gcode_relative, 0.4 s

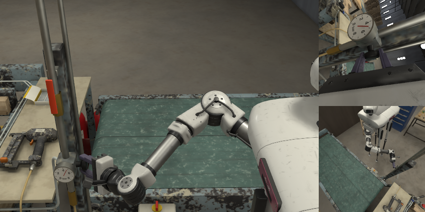R 410 655 330, 69 71 -15, 21 0 98, 39. Camera -546 418 1117, 86 0 -52, -1 -100 -1

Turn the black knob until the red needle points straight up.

G91 G1 X-0.8 Y-0.3 Z0.5 A0.2 B-3.7 C-0.3 S58.4
